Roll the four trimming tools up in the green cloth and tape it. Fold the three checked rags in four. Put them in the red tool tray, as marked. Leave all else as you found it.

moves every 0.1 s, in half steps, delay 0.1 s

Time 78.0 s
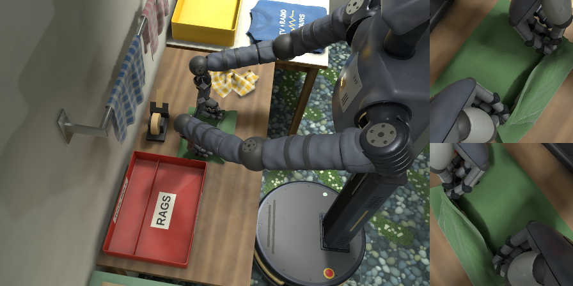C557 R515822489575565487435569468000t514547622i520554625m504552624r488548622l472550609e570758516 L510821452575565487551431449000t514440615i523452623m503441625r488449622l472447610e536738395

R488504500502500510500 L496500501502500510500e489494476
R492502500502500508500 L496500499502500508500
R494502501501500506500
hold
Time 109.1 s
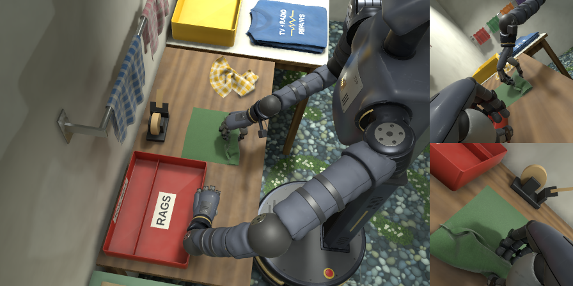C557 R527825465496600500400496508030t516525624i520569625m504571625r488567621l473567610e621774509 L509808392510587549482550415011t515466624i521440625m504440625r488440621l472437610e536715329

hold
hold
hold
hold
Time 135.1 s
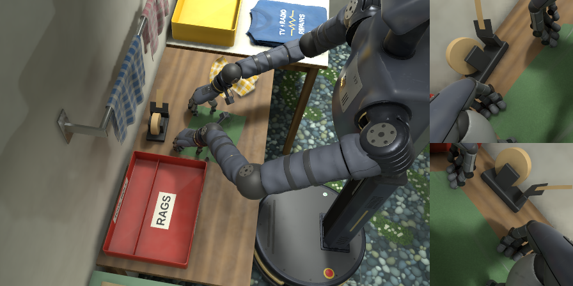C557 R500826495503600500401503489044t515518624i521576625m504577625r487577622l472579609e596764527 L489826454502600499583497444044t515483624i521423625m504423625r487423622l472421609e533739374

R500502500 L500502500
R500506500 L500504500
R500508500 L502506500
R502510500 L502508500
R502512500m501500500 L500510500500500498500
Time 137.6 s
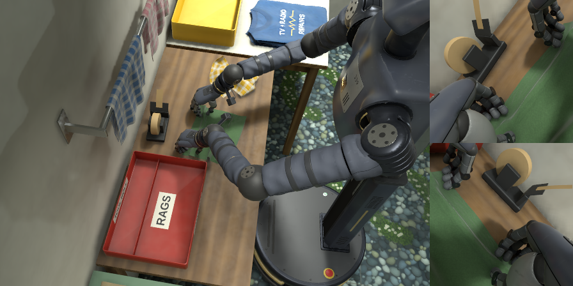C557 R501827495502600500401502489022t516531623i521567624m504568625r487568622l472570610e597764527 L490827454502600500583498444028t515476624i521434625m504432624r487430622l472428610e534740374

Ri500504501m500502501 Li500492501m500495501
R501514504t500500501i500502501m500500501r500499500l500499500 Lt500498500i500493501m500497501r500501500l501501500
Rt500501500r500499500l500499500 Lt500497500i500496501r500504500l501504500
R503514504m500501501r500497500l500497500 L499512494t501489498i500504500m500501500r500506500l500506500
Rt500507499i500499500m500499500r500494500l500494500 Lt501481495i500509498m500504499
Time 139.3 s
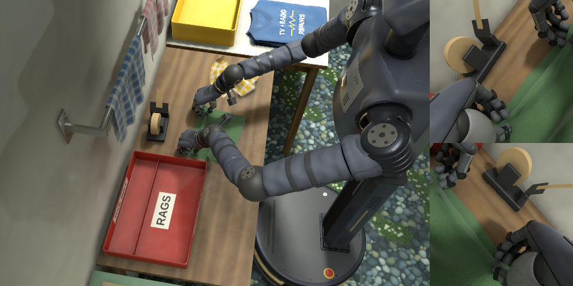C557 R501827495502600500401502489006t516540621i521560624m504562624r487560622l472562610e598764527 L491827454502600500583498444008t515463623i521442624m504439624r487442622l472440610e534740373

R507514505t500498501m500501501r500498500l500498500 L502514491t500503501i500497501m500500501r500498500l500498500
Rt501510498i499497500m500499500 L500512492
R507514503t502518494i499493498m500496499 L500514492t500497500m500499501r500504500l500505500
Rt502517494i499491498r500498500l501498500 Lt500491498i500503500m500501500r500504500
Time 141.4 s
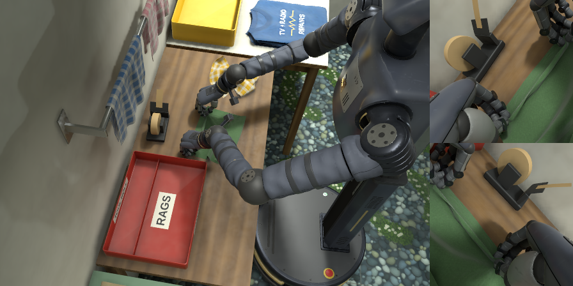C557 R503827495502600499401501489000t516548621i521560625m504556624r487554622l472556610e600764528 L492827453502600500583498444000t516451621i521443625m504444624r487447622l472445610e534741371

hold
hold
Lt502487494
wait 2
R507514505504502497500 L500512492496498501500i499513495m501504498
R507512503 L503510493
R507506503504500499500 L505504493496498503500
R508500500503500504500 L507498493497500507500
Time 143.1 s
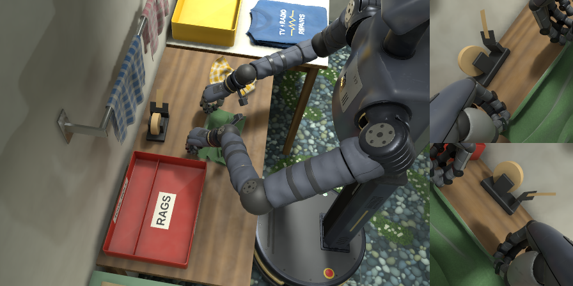C557 R507821494492600503401492490000t516548621i521560625m504556624r487553622l472556610e608765528 L496821451491600501583508444000t516451621i521443625m504445624r487449622l472446610e536742364

R516482497501500506500 L515484495502500508500e501498485
R515484495502500508500 L517484494501500506500
R515486495502500508500 L518486496501500506500
R518488496501500506500 L518488496502500508500
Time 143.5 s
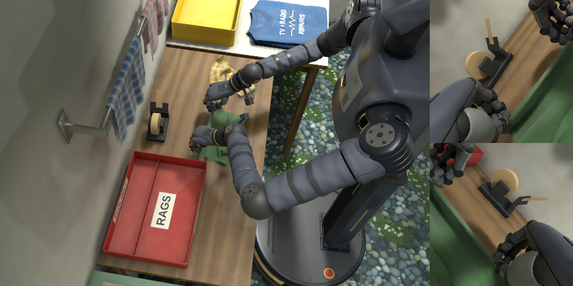C557 R511816493486599505401487489000t516548621i521560625m504556624r487553622l472556610e614765529 L500816451485599502582513444000t516451621i521443625m504445624r487449622l472446610e536742360

R520488496504500507500 L519490494502500508500
R519490494504500507500 L519490494502500508500
R521494494502500508500 L522492496502500508500
R522494496502500510500 L522494496504500507500
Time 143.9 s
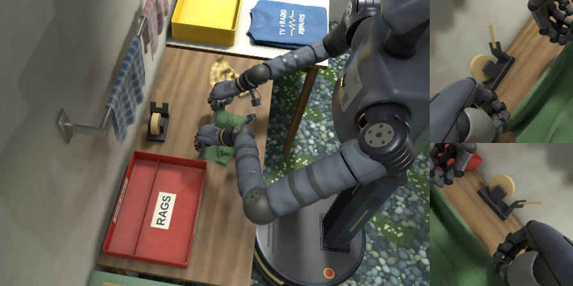C557 R514814492481598507402482489000t516548621i521560625m504556624r487553622l472556610e620765528 L504814450479598503581519445000t516451621i521443625m504445624r487449622l472446610e538744358

R524494495502500510500 L523494493502500508500
R523494493502500508500 L523494493502500510500
R523496493502500508500 L524496495502500508500
R519498494501500506500 L520498496501500506500
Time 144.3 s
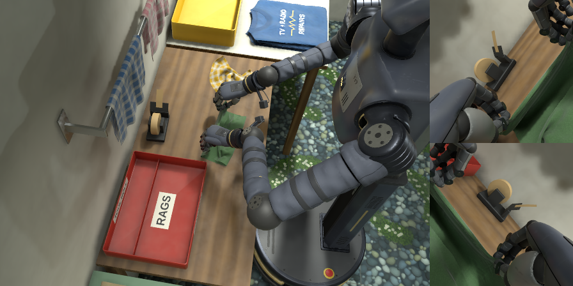C557 R518813491475597508404476489000t516548621i521560625m504556624r487553622l472556610e625765527 L508812449474596505580524445000t516451621i521443625m504445624r487449622l472446610e541746356

R514498497501500504500 L513500495501500504500e503502495
R508498498 L507502496501500504500
L502500500
hold
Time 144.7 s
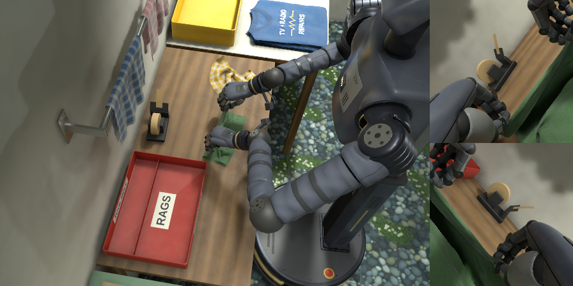C557 R522812490472596508404473489000t516548621i521560625m504556624r487553622l472556610e630765526 L511812448470595506579528445000t516451621i521443625m504445624r487449622l472446610e542747355

hold
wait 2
R502502500500500502500 L502500500
R506502499501500504500 L506500499500500502500
R512502498501500506500 L512502498503500505500
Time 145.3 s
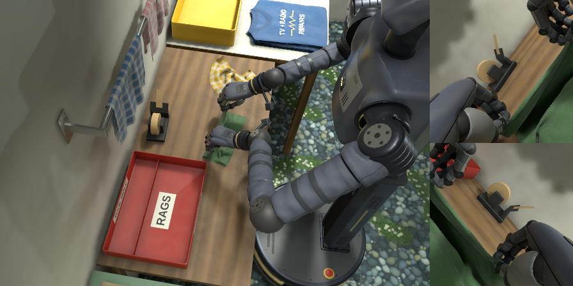C557 R522812490471595508405473489000t516548621i521560625m504556624r487553622l472556610e630765526 L511812448470595505579528445000t516451621i521443625m504445624r487449622l472446610e542747355

R515502495502498508500 L518502496504500507500
R519504494502498510500 L522504496504502507500
R521504494502500512500 L522504496504502509500
R521506494502500512500 L522506496504500511500
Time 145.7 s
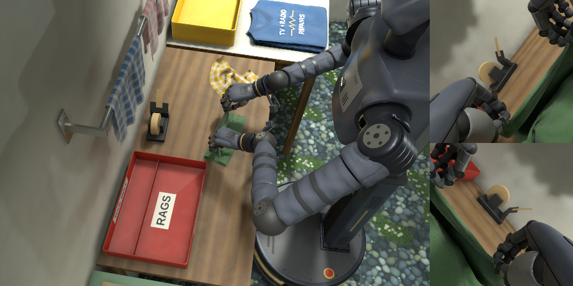C557 R524813489466594509406468487000t516548621i521560625m504556624r487553622l472556610e635765523 L514813447466594508577532446000t515450620i521444625m504446624r487449622l472446610e544750353

R521506492502500512500e537500472 L524508495504500511500m500503499
R517506494502500510500 L518506496502500508500t500506504i500503501m500502502r500504500l500505500
L510504498501500504500t500507504r500500499l500501500
R502502500 L502500500i500506500m500503501
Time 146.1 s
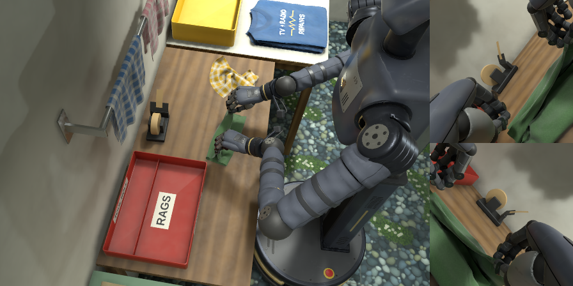C557 R529814488458590511409460487000t516548621i521560625m504556624r487553622l472556610e644765517 L518814447459591510574540446000t515452623i521443626m504447625r487451622l472448610e548753352

Lt501498499i499506498m500501499r500498500
L500500500t501497499m500501499
Li500504498
L500500500500500498500
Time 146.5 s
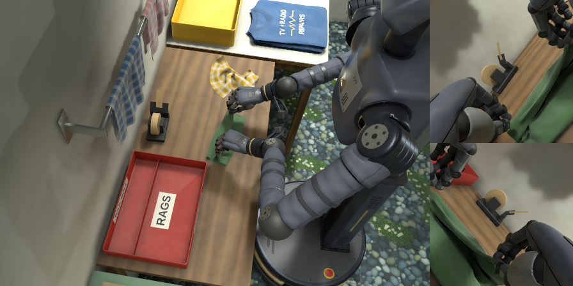C557 R529814488458590511409460487000t516548621i521560625m504556624r487553622l472556610e644765517 L518814447459590510574540446000t515455623i521445626m504448625r487449622l472447610e548753352

L498500500499498496500
L494500501500496492500t500499500i499504499r500499500l500499500
L492502500500494488500t500503500i499502499m500499500r500498500l500498500
L490502500499492484500t500512501i500494500m500492500r500492500l500493500
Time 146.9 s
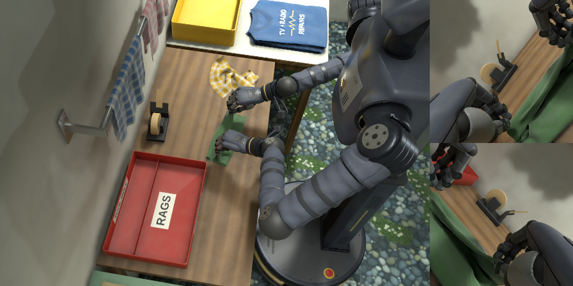C557 R529814488458590511409460487000t516548621i521560625m504556624r487553622l472556610e644765517 L518814447461592509576538447000t515454624i522445626m504448625r487449622l472447610e548753352

L490502502498490482500t500509501i500497500m500497500r500497500l500495500
L488500502498488480500t500511501i500493500m500492500r500491500l500494500
L488502500498488480500t500503500i500499499m500499500r500498500l501498500
L487502498498490480500t500508500i500492499m500491500r500491500l501492500
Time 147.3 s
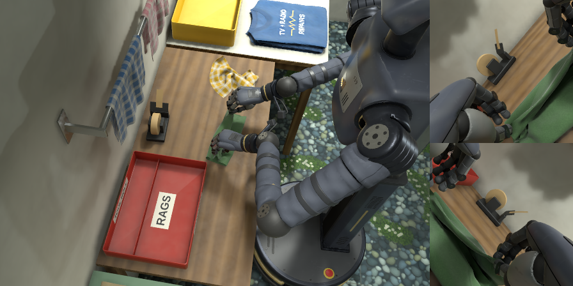C557 R529814488458590511409460487000t516548621i521560625m504556624r487553622l472556610e644765517 L516815447475597506585525454011t515466625i521440626m504441625r487441622l472440610e546752354

L487502498498490480500t500501500i500498500m500498500r500498500l500497500e486488509
L490502500498490482500t500508500i500492500m500491500r500491500l500490500e486488511
L490502500499490484500t500501500i500499500m500499500r500499500l500498500
L492502502499494486500t500506500i500495500m500494500r500494500l500493500
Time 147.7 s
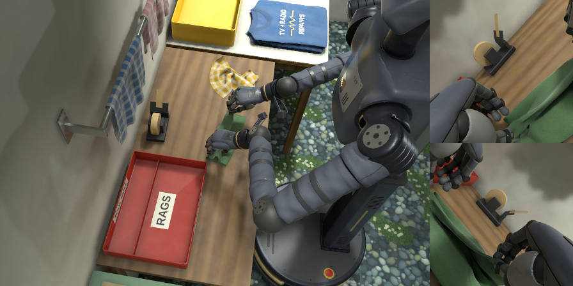C557 R529814488458590511409460487000t516548621i521560625m504556624r487553622l472556610e644765517 L514816446488599503591512460023t515472625i521434625m504434625r487434622l472432610e544750356

L496500501500496492500
L498500498499498496500
hold
Li500499500
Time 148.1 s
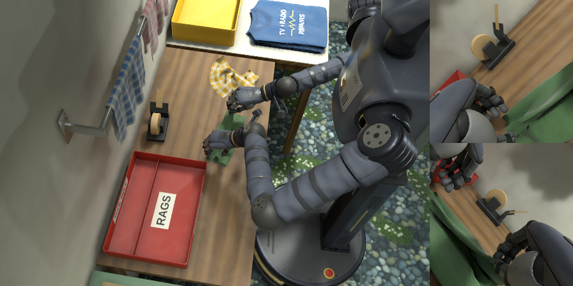C557 R529814488458590511409460487000t516548621i521560625m504556624r487553622l472556610e644765517 L513816446494600502592507462030t515476625i521431625m504430625r487430622l472427610e543749357

hold
hold
L500502502
L500506502
L500512502500502500500
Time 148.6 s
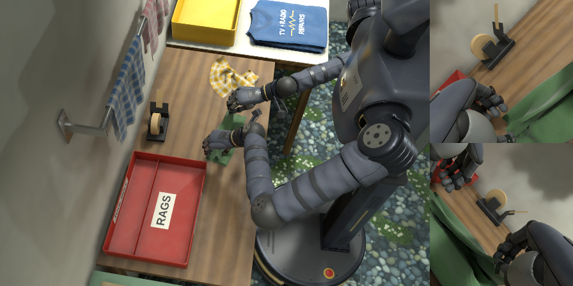C557 R529814488458590511409460487000t516548621i521560625m504556624r487553622l472556610e644765517 L513816447494600502592507462031t515476625i521430625m504430625r487430622l472427610e543749357

L500516502500504498500
L500520502500506498500
L498522502500506498500
L498522502500504498500
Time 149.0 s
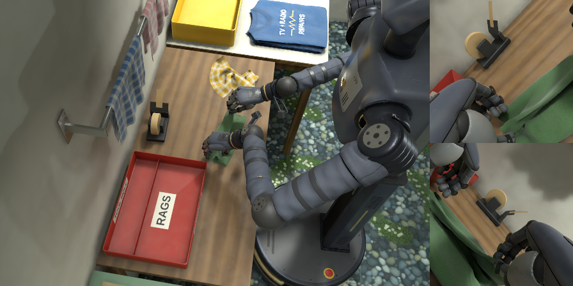C557 R529814488458590511409460487000t516548621i521560625m504556624r487553622l472556610e644765517 L513820447495600502591505459031t515476625i521430625m504430625r487430622l472427610e544750358

L500522502500504498500
L503518504500504498500
L500512502
L500506502500502498500
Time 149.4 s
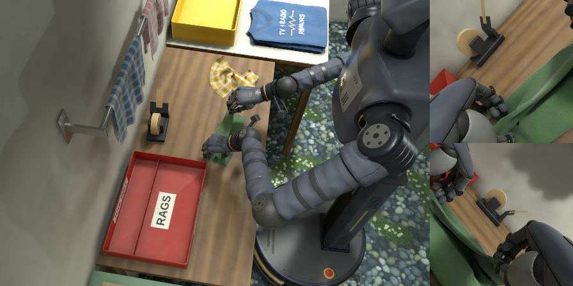C557 R529814488458590511409460487000t516548621i521560625m504556624r487553622l472556610e644765517 L513824448496600502590504457031t515476625i521430625m504430625r487430622l472427610e544751359

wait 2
Lt500498500i500502500m500502500r500502500l500501500
Lt501496499m500501500l500502500
Lt500498500i500501500l500501500
Lt500498500i500501500r500503500l500504500
Lt501495499i500503499m500502499
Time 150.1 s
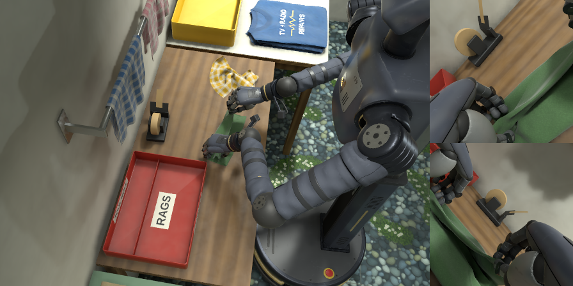C557 R529814488458590511409460487000t516548621i521560625m504556624r487553622l472556610e644765517 L513824448497600502590503456027t515473624i521432625m504431625r487432622l472429610e544751359

Lt500501500i500501500m500501500
Lt500497499i500502500m500501500
Lt500494499i500503500m500501500r500503500l500503499
Lt500502500i500499500m500499500r500501500l500501499
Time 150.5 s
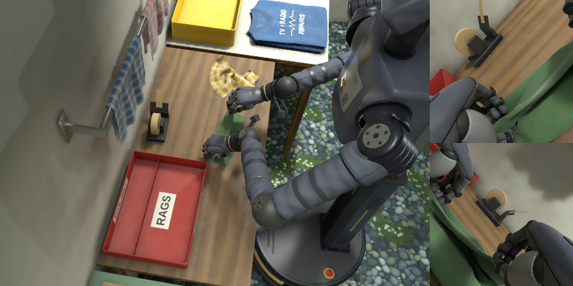C557 R529814488458590511409460487000t516548621i521560625m504556624r487553622l472556610e644765517 L513824448497600502590503456023t515471624i521434625m504432625r487434622l472432610e544751359

Lt500499500i500501500m500501500r500504500l500503500
Lt500503501i500499500m500499500r500500499l501500500
L502500500t500497500i500502500m500501500r500502500l500502500
Lt500500501i500502500m500504500r500499500l500499500
Lt500498500i500501500m500501500r500502500l500502500
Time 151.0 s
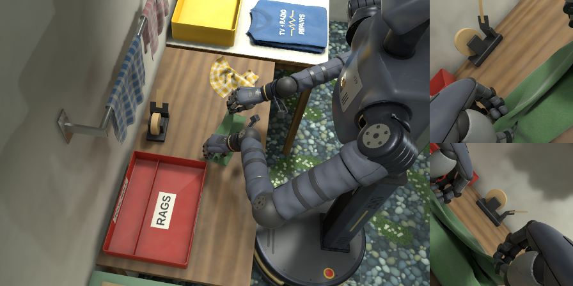C557 R529814488458590511409460487000t516548621i521560625m504556624r487553622l472556610e644765517 L513824448497600502590503456022t515470624i521435625m504432625r487437621l473435609e544751359

Lt500501500r500499500l501500500
Lt500499500m500500501r500503500l500503500
Lt500495499i500503500m500502500
Lt500498500m500504500r500501500l500501500
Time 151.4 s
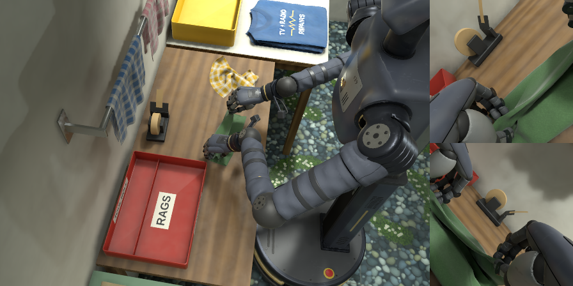C557 R529814488458590511409460487000t516548621i521560625m504556624r487553622l472556610e644765517 L514824448497600502590503456019t515469624i521436625m504434626r487438622l473437609e544751359

Lt500498500i500501500m500501500r500502500l500501500
Lt500502501m500501500r500499500l500499500
Lt500499500i500501500r500503500l500503500
Lt500495498i500504499m500502499
Lt500499500i500500501m500501500r500501500l500501500
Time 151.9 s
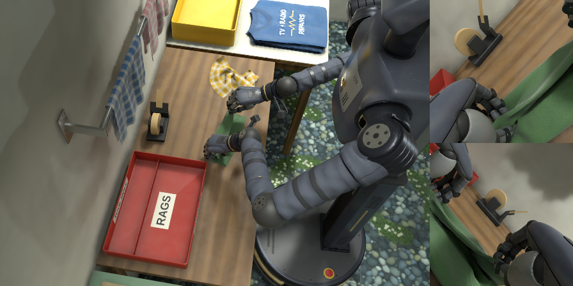C557 R529814488458590511409460487000t516548621i521560625m504556624r487553622l472556610e644765517 L514824448497600502590503456014t515466624i521438625m504437625r487441622l472439609e544751359

Li500499500r500501500l500501500
Lt500498500i500501500m500501500
L502500500t501491497i499505498m500503499r500502500l500502500
Lt500501500i500500501m500501500r500499500l500499500
Lt500502500i500499500r500501500l500501500
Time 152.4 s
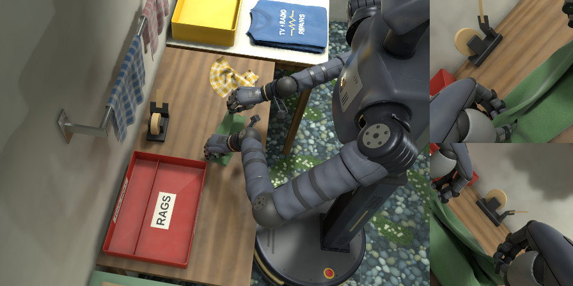C557 R529814488458590511409460487000t516548621i521560625m504556624r487553622l472556610e644765517 L514824448497600502590503456007t515462623i521441625m504439625r487442622l472441609e544751359

Lt500499500i500501500
Lt501492498i500504498m500502499
hold
Lr500501500
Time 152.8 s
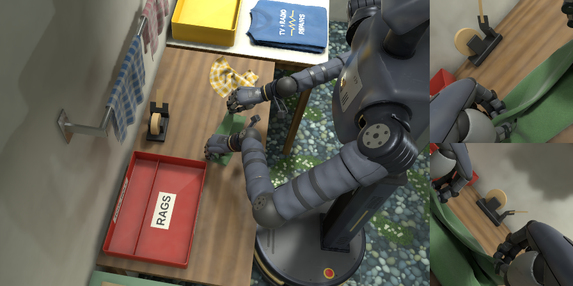C557 R529814488458590511409460487000t516548621i521560625m504556624r487553622l472556610e644765517 L514824448497600502590503456002t516458622i521443624m504440625r487443622l472442609e544751359

Li500501500
Ll500501500
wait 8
L502498500500500502500
R502500500 L502496500501502504500
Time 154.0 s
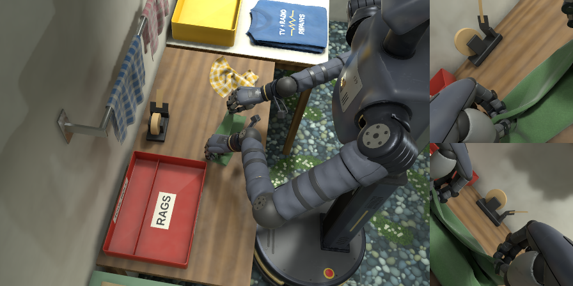C557 R529814488458590511409460487000t516548621i521560625m504556624r487553622l472556610e644765517 L514824448497600502590504456000t516457622i521443624m504441624r487444622l472443609e544751359

R504500499500500502500 L504492499502502508500e499498494
R505502497 L506486499502504512500
R507502496501500504500 L508484498503504514500
R507502496 L512486498501504514500
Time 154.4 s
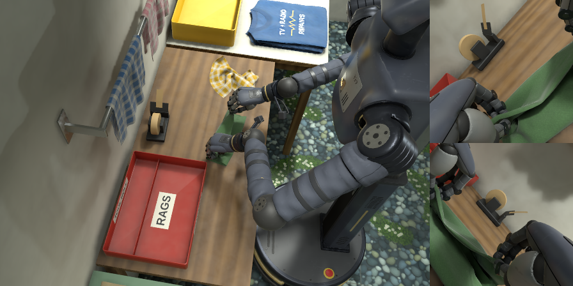C557 R529814488457590511410459487000t516548621i521560625m504556624r487553622l472556610e645765516 L514822448490599503588510454000t516457622i521443624m504441624r487444622l472443609e544751358

R510504498501500504500 L512486498501504516500
R510504498 L512488498503506516500
R511506496501500504500 L512492498503504516500
R511504496501500506500 L514494497504504518500
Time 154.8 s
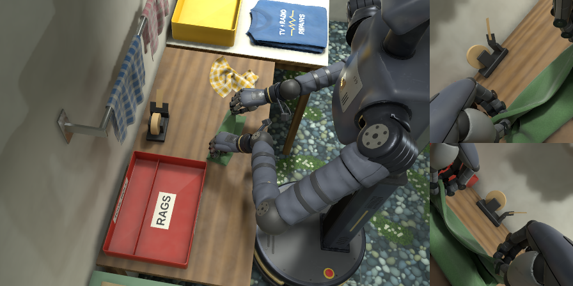C557 R531815487455589511411457487000t516548621i521560625m504556624r487553622l472556610e648765513 L517819447479598505585521452000t516457622i521443624m504441624r487444622l472443609e546752355

R513506495501500506500 L515496495504502518500
R515506495501500506500 L517498494503500516500
R516508497501500506500 L518500496503500516500e514512497
R518510496501500506500 L518500496504500518500e514510497
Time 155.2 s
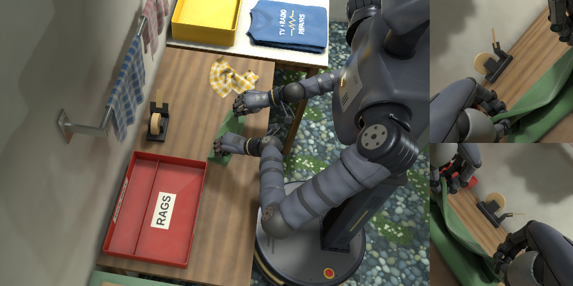C557 R534816486451586512413452486000t516548621i521560625m504556624r487553622l472556610e654765504 L520818446466594508581534452000t516457622i521443624m504441624r487444622l472443609e551756353

R516510497501500506500 L518500496503500516500
R515510495501500506500 L519502494505500515500
R516510497502500508500 L517506494505500515500
R516512497502500508500 L517508494503500514500
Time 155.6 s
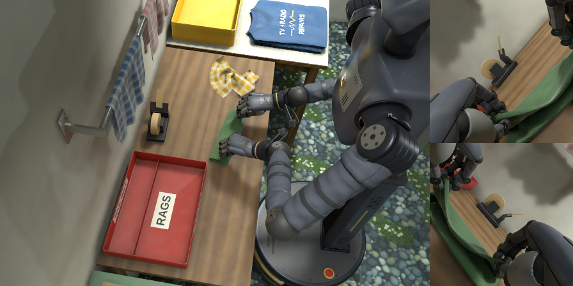C557 R538818486447584513416448486000t516548621i521560625m504556624r487553622l472556610e658764493 L523819445455589511576544453000t516457622i521443624m504441624r487444622l472443609e555758352

R514512497503502505500 L518510496503500514500
R514514497503502505500 L518512498503500514500
R511512496501500506500 L516514497502500512500
R511510496501500506500 L514514497504500509500
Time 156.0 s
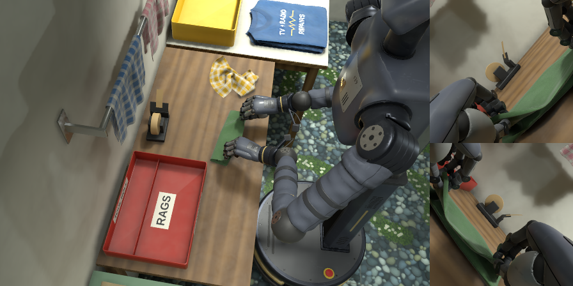C557 R540821485444581514418445485000t516548621i521560625m504556624r487553622l472556610e660763483 L526821445448584513572552454000t516457622i521443624m504441624r487444622l472443609e558761353

R508508498 L510510498502500508500
R506506499 L506506499
L500502500500500502500
L500502500
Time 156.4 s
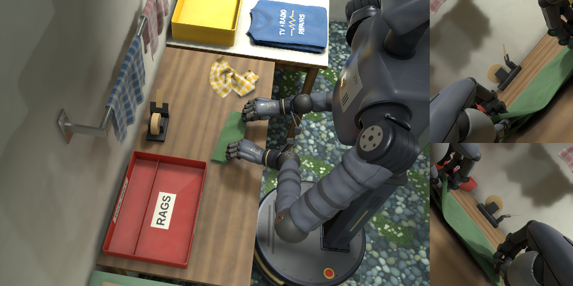C557 R542822485442580515419444485000t516548621i521560625m504556624r487553622l472556610e660763475 L528822444444582514570555454000t516457622i521443624m504441624r487444622l472443609e560762354

L500500500
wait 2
Rt501507497i499489496m500498499r500501500l500501500
R502502500t500494502i500496499m500502501r500505500l500505500e502500508 L502500500
Rt499486503i501500500m500505501r500507500l500506500 Lt500501500i500501500r500499500l500499500
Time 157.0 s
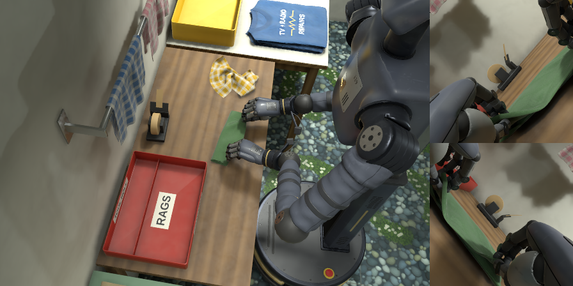C557 R542822485442580515419444485000t516548621i521560625m504556624r487554622l472556610e660763475 L528822445444582514569556454000t516457622i521443624m504441624r487444622l472443609e560763354

R502502500t499484503i500502500m500507501r500508500l500506500 Lt499508502i500496501m500497501r500494500l500494500
R502500500t499486503i500506501m500506501r500507500l500506500 L502500498t499513502i500493501m500494501r500491500l501492500
R502502500t500493501i500504500r500504500 Lt499512502i500493501l500492500
L502500500
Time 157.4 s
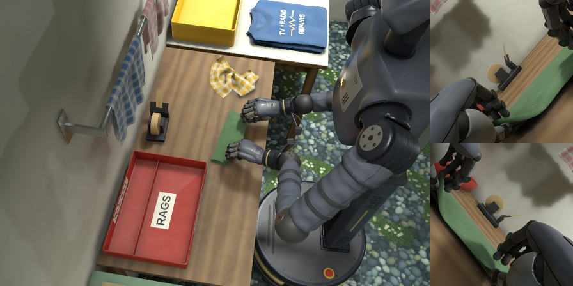C557 R542823484442580515419444485015t515532624i521561625m504562625r487562622l472563610e660762476 L528822444444582514569556454010t515464623i521439625m504438625r487439622l472437609e561763353

R500500500 Ll500498500
hold
hold
hold
R502500500 L504500499500500498500
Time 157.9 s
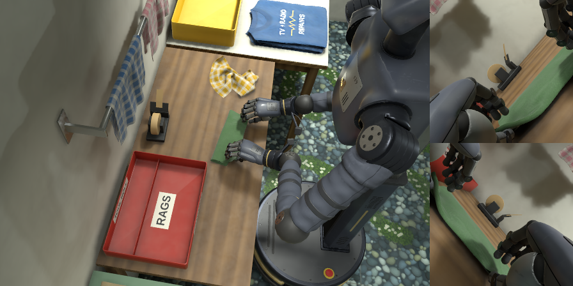C557 R542823484442580515419444485019t515530624i521563625m504563626r487564622l472566610e660762475 L528822444444582514569556454021t515471624i521436625m504435625r487435622l472433609e561763353

R506500499499498496500i500501500m500501500r500501500l501501500 L508502498499500496500t500501500i500499500m500499500r500499500l500499500
R512500498496498493500 L513502495499500494500
R516502497496500489500t500499500i500502500m500502500r500502500l500502500 L520502496498500490500t500502500i500498500m500499500r500498500l500498500e497498495
R518502496497500486500 L524502495498500488500m500499500
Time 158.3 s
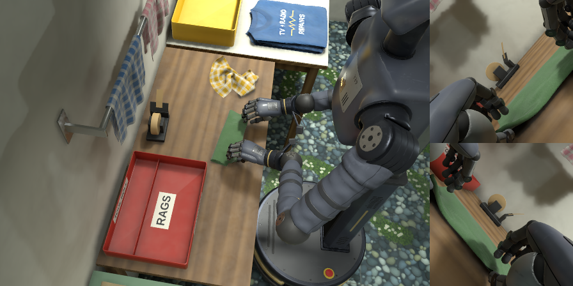C557 R544823484445582513417447485020t515529624i521564625m504564626r487565622l473566610e662762479 L530823444447584513571553454022t515471624i521435625m504434625r487434622l472432609e561763353

R520500496497500484500t500499500 L523500493495500487500
R522498496494500483500t500499500e508490570 L523498491494500483500
R520496498494500481500e503490575 L521496492496500482500
R516494501496498478500e495490576 L516494491496500480500
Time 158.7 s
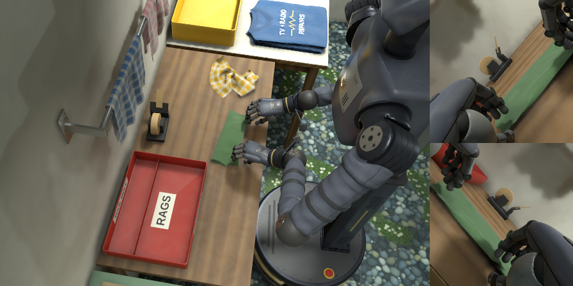C557 R548823483455589511411456487022t515528624i521566625m504566626r487566622l472568610e664760491 L536823442456589511577543453024t515473624i521433625m504433625r487433622l472431609e561762351

R515492503496498478500e489490576 L514492489496500480500
R509488502494500481500e482492573 L508490490494500481500
R503486504494500481500 L502488491494500481500
R497482505496500480500 L497482495496500480500
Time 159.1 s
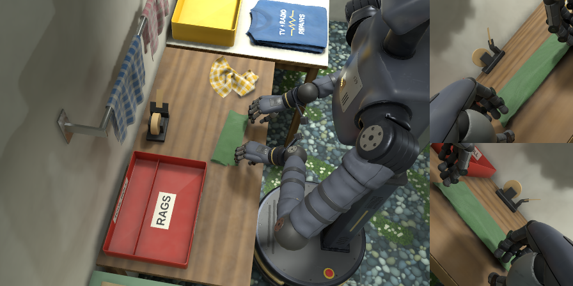C557 R552821484471595507405471488022t515528624i521566625m504566626r487566622l472568610e661758511 L539821440471595507583528451025t515473624i521433625m504433625r487433622l472431609e558759347

R495480505496500482500 L495478495496500482500
R493476506496500482500 L493474495494500483500
R489472506496500482500 L493472495494500483500
R485468507495500485500 L489470498497500484500e473478497
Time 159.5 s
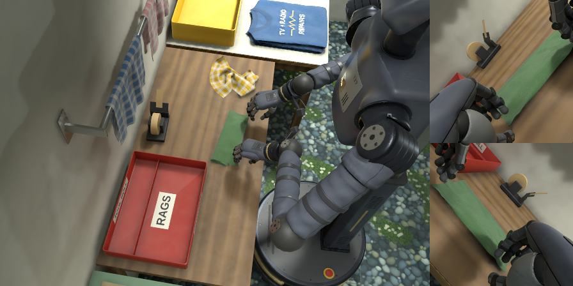C557 R551817485482598504402483489022t515528624i521566625m504566626r487566622l472568610e655758519 L538817439482598504585517451025t515473624i521433625m504433625r487433622l472431609e556757346

R487472505495500487500 L490474500497500486500
R489480504498500490500 L490480500498500490500
R492486502499500494500 L496486499499500494500
hold
